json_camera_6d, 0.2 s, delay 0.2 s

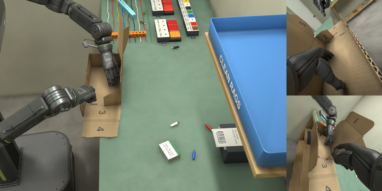R -206 25 1186, 13 52 84, 53 -76 38, 0, tips 28 66 79, 24 92 102, 5 34 54, -8 31 50, -18 32 46. L -155 -80 1405, 1 71 71, -32 -66 67, 81, tips 11 7 103, 18 -89 104, 3 -91 106, -11 -90 102, -23 -88 86. Base. Camera 1835, 0 -69 -72
{"right": {"position": [-0.206, 0.025, 1.186], "rotation": [-0.836, -0.398, 0.378, 0.532, -0.756, 0.380], "gripper": 0.000, "thumb": [0.028, 0.066, 0.079], "index": [0.024, 0.092, 0.102], "middle": [0.005, 0.034, 0.054], "ring": [-0.008, 0.031, 0.050], "little": [-0.018, 0.032, 0.046]}, "left": {"position": [-0.155, -0.080, 1.405], "rotation": [-0.947, 0.236, -0.217, -0.320, -0.665, 0.675], "gripper": 0.081, "thumb": [0.011, 0.007, 0.103], "index": [0.018, -0.089, 0.104], "middle": [0.003, -0.091, 0.106], "ring": [-0.011, -0.090, 0.102], "little": [-0.023, -0.088, 0.086]}, "base": [0.000, 0.000, 0.000]}

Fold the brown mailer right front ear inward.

{"right": {"position": [-0.215, 0.066, 1.146], "rotation": [-0.748, -0.481, 0.458, 0.649, -0.674, 0.353], "gripper": 0.000, "thumb": [0.028, 0.066, 0.080], "index": [0.024, 0.092, 0.102], "middle": [0.005, 0.034, 0.054], "ring": [-0.008, 0.032, 0.050], "little": [-0.018, 0.031, 0.046]}, "left": {"position": [-0.155, -0.075, 1.412], "rotation": [-0.949, 0.231, -0.215, -0.315, -0.665, 0.678], "gripper": 0.081, "thumb": [0.007, 0.005, 0.103], "index": [0.018, -0.090, 0.104], "middle": [0.003, -0.092, 0.106], "ring": [-0.011, -0.090, 0.102], "little": [-0.023, -0.087, 0.086]}, "base": [0.000, 0.000, 0.000]}
